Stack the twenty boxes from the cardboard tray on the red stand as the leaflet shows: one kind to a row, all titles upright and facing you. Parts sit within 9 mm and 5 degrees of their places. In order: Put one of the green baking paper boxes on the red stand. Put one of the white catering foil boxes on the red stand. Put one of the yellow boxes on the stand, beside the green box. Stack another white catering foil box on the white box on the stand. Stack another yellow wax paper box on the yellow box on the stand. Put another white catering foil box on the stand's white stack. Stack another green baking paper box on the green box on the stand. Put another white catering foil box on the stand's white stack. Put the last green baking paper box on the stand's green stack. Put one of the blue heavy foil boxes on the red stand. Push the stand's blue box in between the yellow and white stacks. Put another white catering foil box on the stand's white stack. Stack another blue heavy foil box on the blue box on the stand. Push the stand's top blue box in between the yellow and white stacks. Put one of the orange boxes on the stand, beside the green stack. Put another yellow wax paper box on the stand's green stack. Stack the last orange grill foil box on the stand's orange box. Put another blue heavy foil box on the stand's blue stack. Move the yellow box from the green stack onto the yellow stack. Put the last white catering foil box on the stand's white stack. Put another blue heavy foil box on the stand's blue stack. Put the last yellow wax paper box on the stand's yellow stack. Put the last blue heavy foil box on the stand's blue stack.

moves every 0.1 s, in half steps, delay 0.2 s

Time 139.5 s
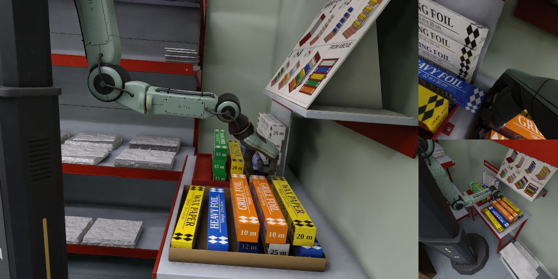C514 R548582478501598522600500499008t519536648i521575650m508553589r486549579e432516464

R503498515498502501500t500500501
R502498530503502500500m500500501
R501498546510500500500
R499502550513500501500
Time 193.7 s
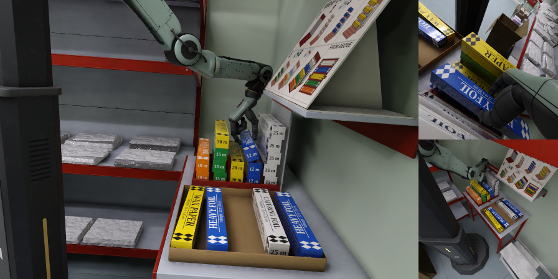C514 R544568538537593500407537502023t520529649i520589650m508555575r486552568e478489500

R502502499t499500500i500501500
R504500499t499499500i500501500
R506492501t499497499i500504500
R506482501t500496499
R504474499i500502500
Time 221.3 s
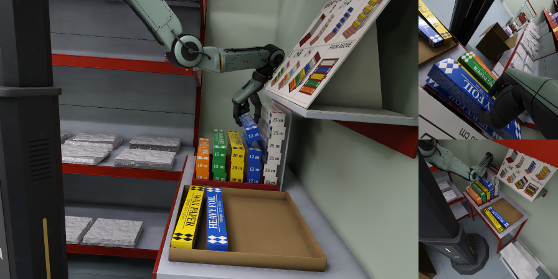C514 R544550538526594521404527502023t520529648i519588650m508554576r487552568e480490494

hold
R498502501500502493500
R496504501499502481500
R493512500499500481500
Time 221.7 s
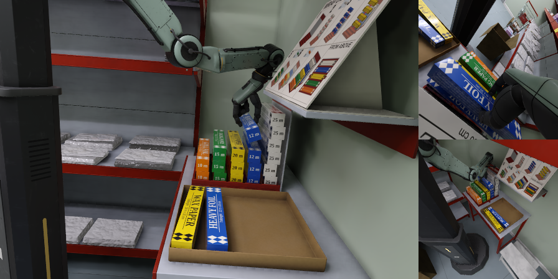C514 R544550538529594520404529501023t520529648i519588650m508554576r487552568e479491494

R494522499t500516496i503483497
R499526498
R503522500
R501514502
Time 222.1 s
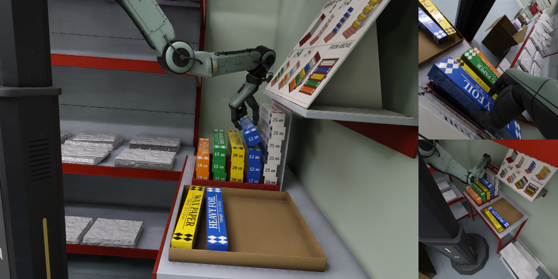C514 R543554537537591519407537501023t520529648i520588650m508554576r487552568e474495493

hold
hold
hold
R499500498t500515497i501485497
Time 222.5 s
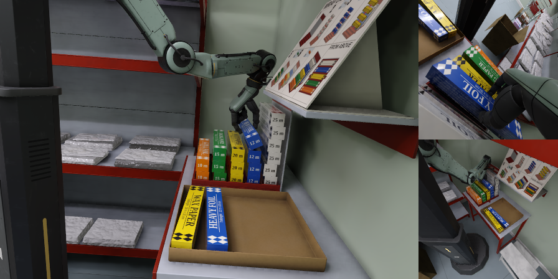C514 R543557538536591520407537501023t519528648i520588650m508554576r487552568e474495493

R500502500t500507499i501493499
R500502500t500499500i501500500
Ri501501500
R500500500i500501500
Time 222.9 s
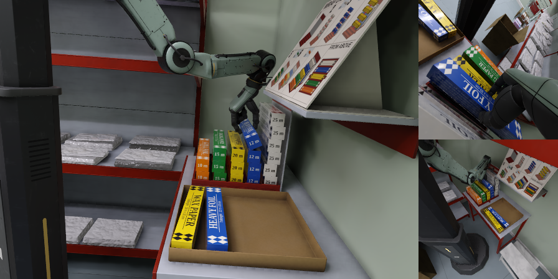C514 R543557538537591520407537501024t519528649i520588650m508554576r487552568e474495492

R504500499t500500499i500501500
R510494500t500499500i500502500
R514488500t500494500i500506500m500499502r500499502
R512480499t500492500i499505500m500499506r500498506
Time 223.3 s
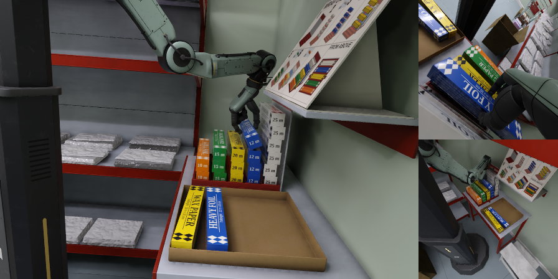C514 R544556538536591520407537501027t519525648i520590650m508554576r487552568e475494493

R504474499i499502500m500498509r500497508
R497470500500504500500t500498500i499499500m500499509r500498508
R491474494500508500500i500498500m499500507r500499506
R479488481499522498500
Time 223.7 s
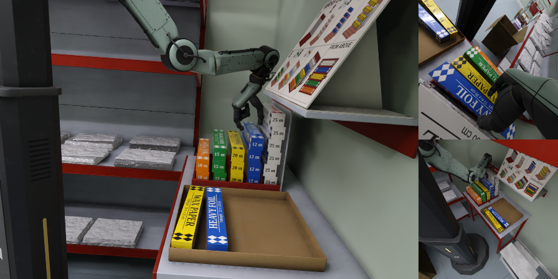C514 R546551537537591519407537502035t519518648i519594650m508552585r487549576e476493493

R468502466500538497500r500500502
R457510450505548497500m500500501
R449514436508554497500
R444518429509556496500
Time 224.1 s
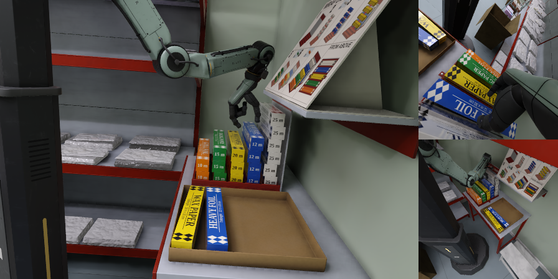C514 R539550530542590510411538526034t519519648i520593650m508552589r487549579e467502486

R446518428512554496500
R445518426513554498500
R447518425514554500500
R448520424516554501500
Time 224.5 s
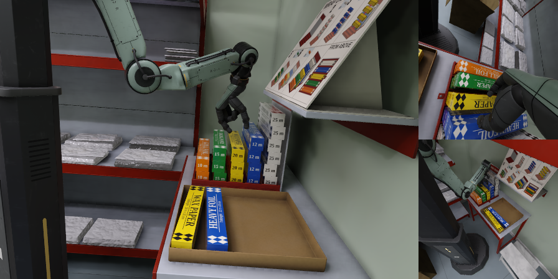C514 R527554514546589499431536563034t519519648i520593650m508552589r487549579e446513473

R451518424516554501500
R454518425517552503500
R455518427518552504500
R458518427519552506500
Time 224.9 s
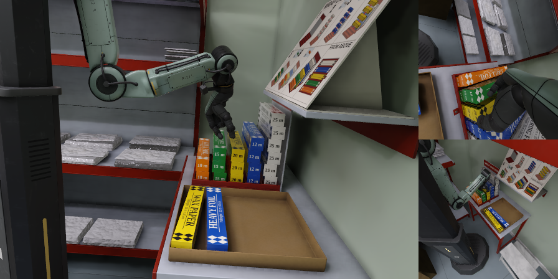C514 R518557499544590493458527587034t519519648i520593650m508552589r487549579e430516467

R460516427517552507500
R463516428517552510500
R466518431517550510500
R470518433517550510500
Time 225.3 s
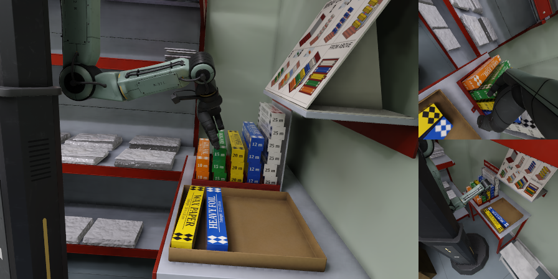C514 R507561480534594491500509600034t519519648i520593650m508552589r487549579e409517465

R472518434517550513500
R473518435518550514500
R477518437518552514500
R481518440516552516500
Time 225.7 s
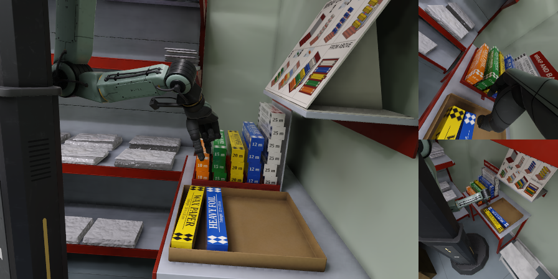C514 R501564467524597494533498594034t519519648i520593650m508552589r487549579e403516469

R484518440514550517500
R486520443514550517500
R489522444514550517500
R492522447513550515500
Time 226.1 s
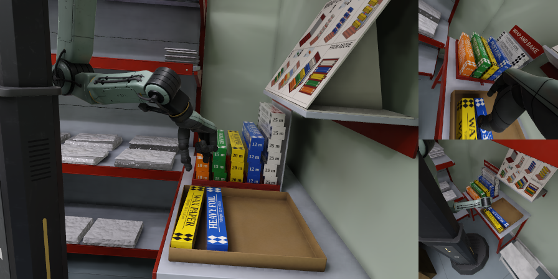C514 R496569453509600503571491570034t519519648i520593650m508552589r487549579e402515475

R494524447513552515500
R497528451512552516500
R498532452510552515500
R501538453510552510500
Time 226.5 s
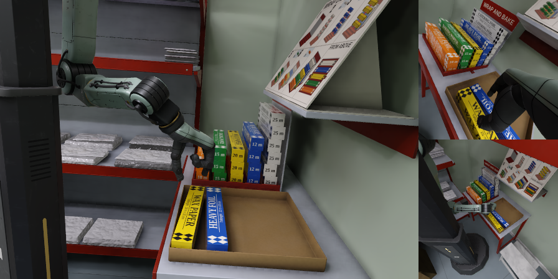C514 R494574442501599513593495536034t519519648i520593650m508552589r487549579e404516477

R502544454509552509500
R502544462506542505500
R503538473503530500500
R502524486500516500500
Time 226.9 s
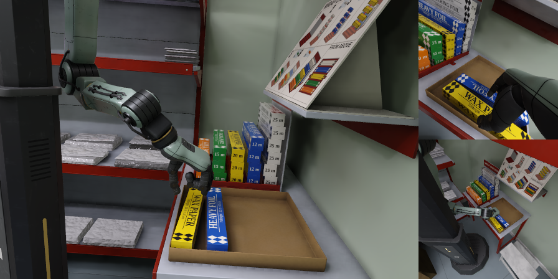C514 R494583433500598521600500499034t519519648i520593650m508552589r487549579e405516477

hold
hold
hold
hold
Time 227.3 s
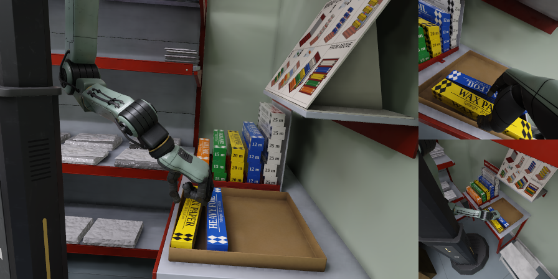C514 R495586431502598522600500492034t519519648i520593650m508552589r487549579e405516478

hold
R500502500
hold
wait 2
R500516500500502500500
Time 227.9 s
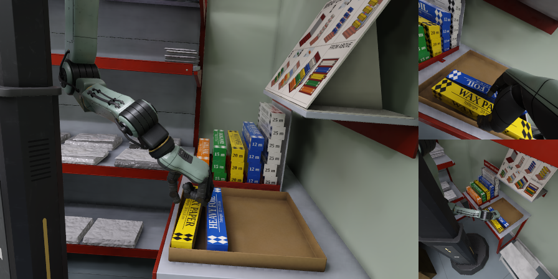C514 R495586431502598521600500492034t519519648i520593650m508552589r487549579e405516478

R497530500t500504500i500495500
R493528500t500501500i500499500
R490518500t500503500i500497500
R491510501t500500501i500499500
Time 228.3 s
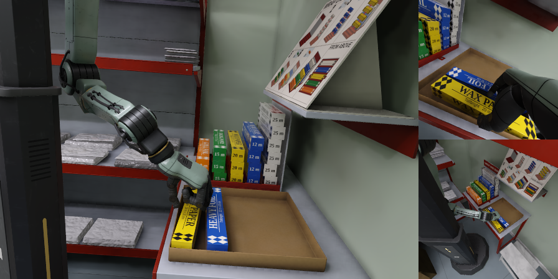C514 R494590431502598521600500492032t519521648i520591650m508552589r487549579e405516477

R497504502498500501500t500501500
R498500501
hold
Rt500499500
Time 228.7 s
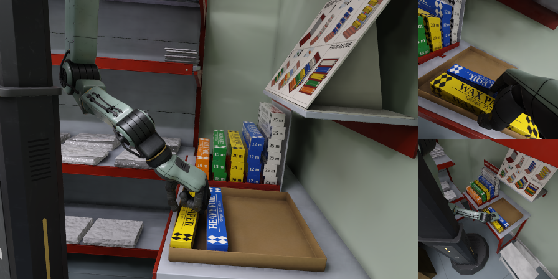C514 R493592431502598520600500492031t519522649i520592650m508552589r487549579e404515478

R500500500
R503500500t500503500i500499500
R507500500t500505500
R506500498
Rt500504500
R502498499t500499500i500499500
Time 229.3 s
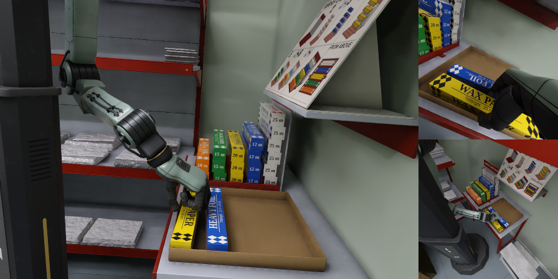C514 R494592431502598520600500491029t519524649i520591650m508552589r487549579e405516477

Rt500505499i500493499m500500499r500500499
Rt501512498i502486498m500500497r500500497
Rt502520496i503480496m500500496r500500496
Rt502520495i503481496m500500496
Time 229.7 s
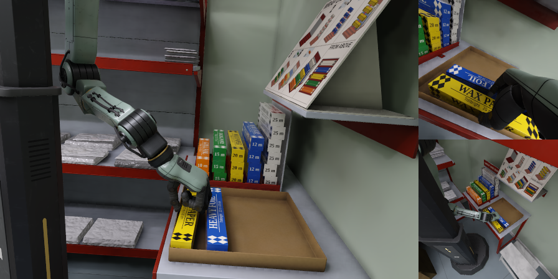C514 R494592431502598520600500491025t519526648i520588650m508552588r487549579e405516477

Rt501522495i502479496m500500496r500500497
R500486500i502479495m500500496r500500497
R500464500m500500496r500500497
R500446500t502521495m500500496r500501497
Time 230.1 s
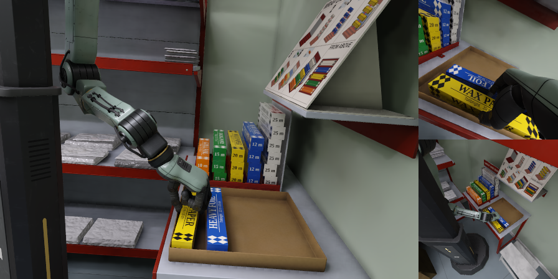C514 R494591431502598520600500491022t519528648i520587650m508552582r487549574e405516477

R498438501m500500496r500501497
R502446513
R509460530m500501498r500501497
R519460550
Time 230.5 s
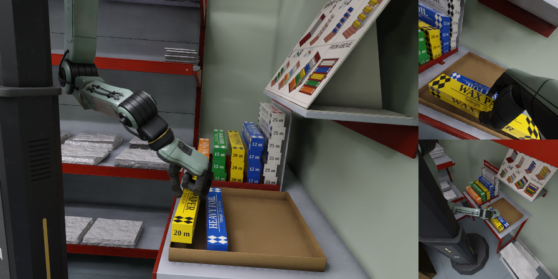C514 R494579432502598520600500491022t519528648i520587650m508552578r487550570e403515479

R528440571500500497500m500502498r500501498
R533424580
R535416580502498496500
R537418579501496494500
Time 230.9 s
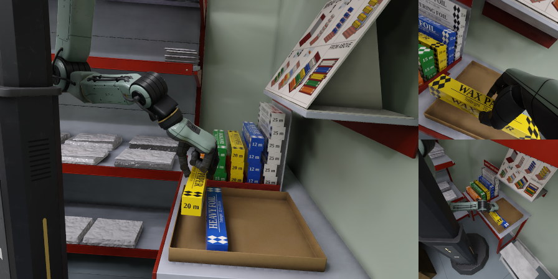C514 R500566446502598519600499491023t519528648i520587650m508554576r487551568e395514478

R537422579501496494500
R537428579501498494500
R537440579500498493500
R537450582501496492500
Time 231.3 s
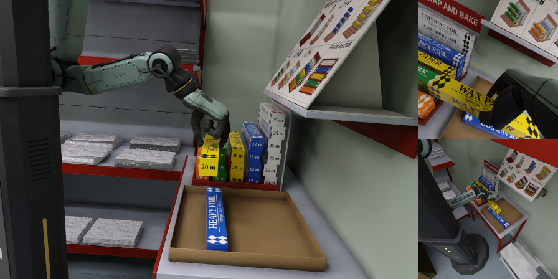C514 R508549464505598519600496493023t519528648i520587650m508554575r487551568e393514470

R538458584501496492500
R536472585501498492500
R536484588501498492500
R534496596501496492500
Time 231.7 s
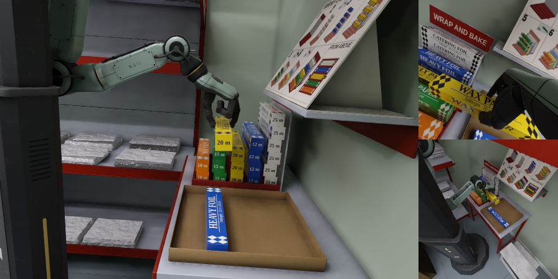C514 R516541482511598518599490495023t519528648i520587650m508554575r487551568e398515463

R535506600503496490500
R532518607503498490500
R531526613501498492500
R530530618501498492500
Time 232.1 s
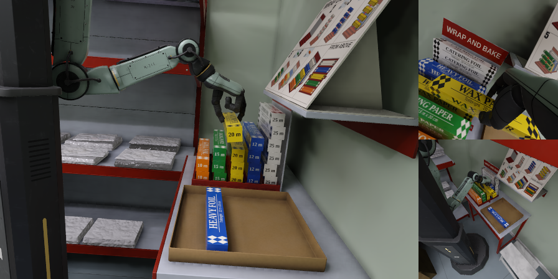C514 R523541501516597519599485497023t519528648i520587650m508554575r487551568e405516461

R527530621503498493500
R521522608
R514514588
R508506556
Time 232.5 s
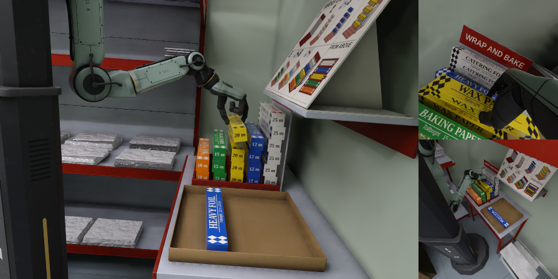C514 R529548528520596519598480498023t519528648i520587650m508554575r487551568e417517464

R502500520
hold
R500498497
hold
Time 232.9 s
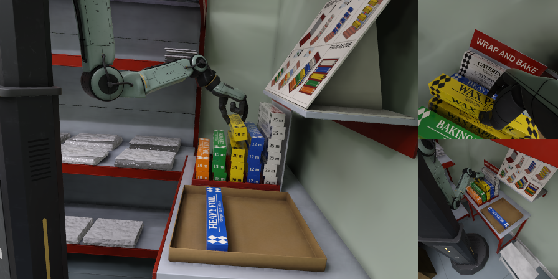C514 R531549538520596520598480498023t519528648i520587650m508554575r487551568e424517469

R504502499501500504500
R506506498503500515500
R506514498503500515500
R503526498500500507500
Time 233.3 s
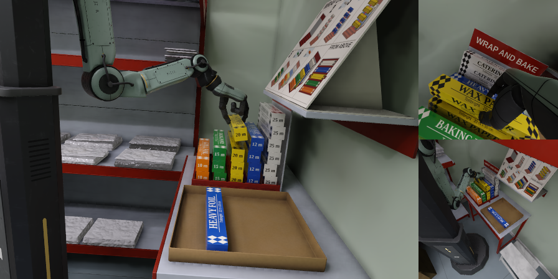C514 R531550538516597521599485497023t519528648i520587650m508554575r487551568e425517471

R500528497
R499522498
R498512501
R498504501
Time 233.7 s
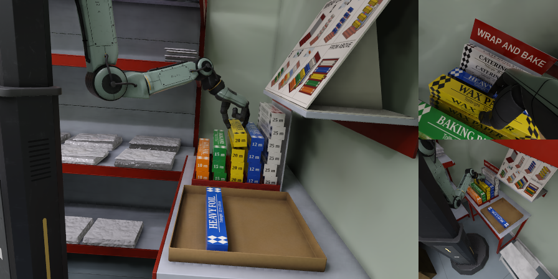C514 R531555537512597521599488497023t519528648i520587650m508554575r487551568e426517471

R500500500
hold
Rt503520495i503481496r500501499
R500500500t501510498i501491498
R500502500t499500500i499500500r500499500
Rt500499500i500501500r500499501
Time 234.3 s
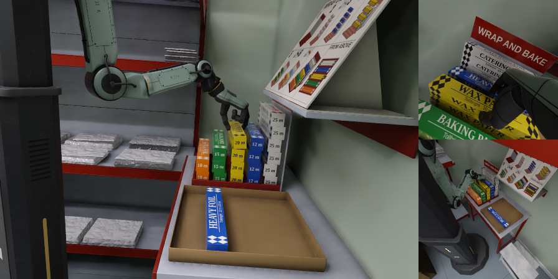C514 R531556538512597521599488497023t520528648i520587650m508554575r487551567e426517471

Rt500499500
Rt500499500i501500500
Rt500498500i500501500
R499494498t500494500i500504500m500500501r500500501
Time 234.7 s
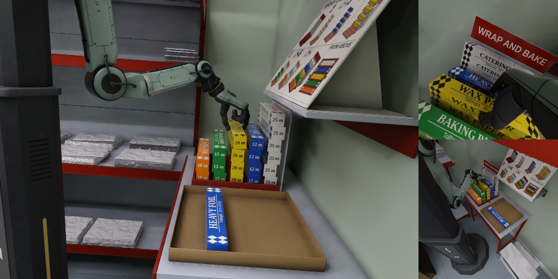C514 R532556538512597521599488497026t519526649i520589650m508554575r487551568e426517471

R499484498t500493500i500505500m500499506r500498506
R499476496t500495500i500504500m500499507r500499506
R499474491i500501500m500500507r500499507
R494478465i500499500m500500507r500499506
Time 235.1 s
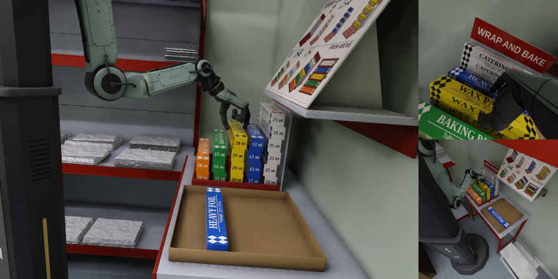C514 R531555537512597521599488497033t519522649i520593650m508554577r487550570e426517471

R490484428498500501500i500498500m500499506r500499505
R485488400497500502500m500499505
R480488386492500503500
R477496381485500503500
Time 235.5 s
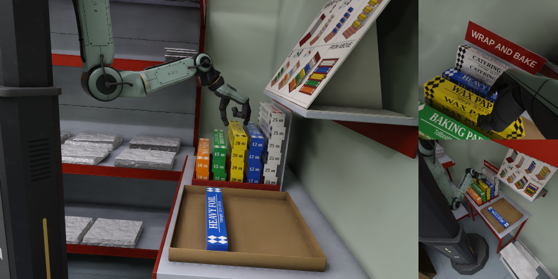C514 R530550526512597520599488498034t519519649i520593650m508553587r487548579e420517466

R476508384476500505500m500500501
R478526390466500507500
R480542396458500510500
R480556399456500514500
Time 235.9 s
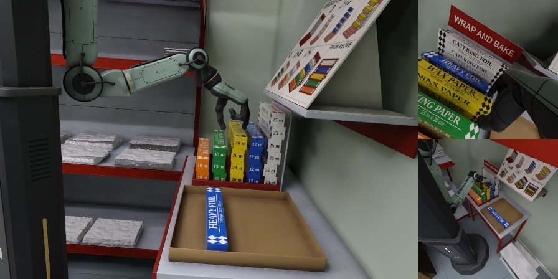C514 R525550500509599508600491499034t519519649i520593650m508552589r487548579e411517462

R482562400457500516500
R484564398463498514500
R484564398469498512500
R483562397475500510500
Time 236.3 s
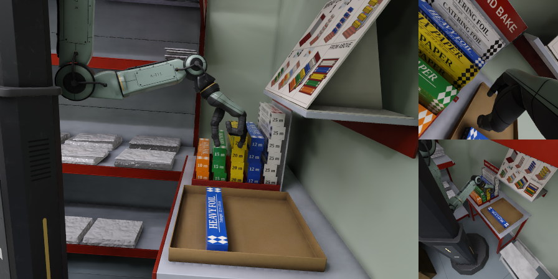C514 R520562476499597478600501501034t519519649i520593650m508552590r487548579e408517462

R482560395481500508500
R480558394486500505500
R479556392490500503500
R482550402
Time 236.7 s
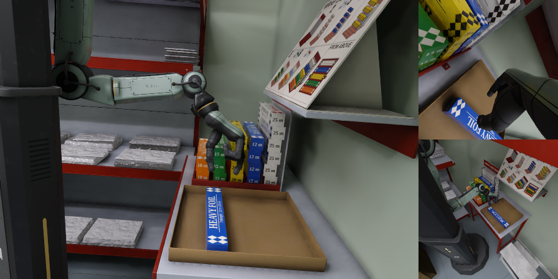C514 R516575453492593463600509501034t519519649i520593650m508552590r487548579e404516464

R485540420
R488524449
R495510479
R500502497497498500500
